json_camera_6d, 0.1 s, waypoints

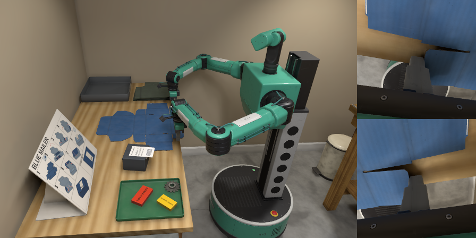R -41 -94 1808, -2 85 53, -10 -53 85, 0. L -2 110 1473, -3 86 52, -10 -52 85, 0. Base. Camera 880, 2 -85 -52
{"right": {"position": [-0.041, -0.094, 1.808], "rotation": [-0.995, 0.032, -0.094, -0.096, -0.526, 0.845], "gripper": 0.000}, "left": {"position": [-0.002, 0.110, 1.473], "rotation": [-0.995, 0.029, -0.100, -0.100, -0.517, 0.850], "gripper": 0.000}, "base": [0.000, 0.000, 0.000]}

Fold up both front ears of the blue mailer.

{"right": {"position": [-0.039, -0.106, 1.781], "rotation": [-0.995, 0.032, -0.096, -0.098, -0.523, 0.846], "gripper": 0.000}, "left": {"position": [-0.003, 0.080, 1.474], "rotation": [-0.995, 0.027, -0.101, -0.100, -0.521, 0.848], "gripper": 0.000}, "base": [0.000, 0.000, -0.001]}
